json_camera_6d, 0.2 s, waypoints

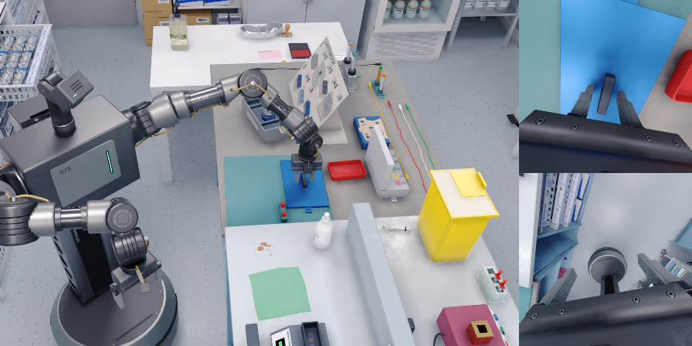R -325 319 1455, -4 69 72, -74 47 -49, 110. L 172 25 2069, -4 69 72, 100 -3 8, 42. Base. Camera 1532, 4 -69 -72
{"right": {"position": [-0.325, 0.319, 1.455], "rotation": [0.676, 0.547, -0.494, -0.736, 0.467, -0.490], "gripper": 0.110}, "left": {"position": [0.172, 0.025, 2.069], "rotation": [-0.071, -0.721, 0.689, 0.997, -0.026, 0.075], "gripper": 0.042}, "base": [0.000, 0.000, 0.000]}

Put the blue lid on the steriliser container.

{"right": {"position": [-0.325, 0.319, 1.455], "rotation": [0.676, 0.547, -0.494, -0.736, 0.467, -0.490], "gripper": 0.110}, "left": {"position": [0.172, 0.026, 2.069], "rotation": [-0.080, -0.719, 0.690, 0.996, -0.035, 0.079], "gripper": 0.002}, "base": [0.000, 0.000, 0.000]}
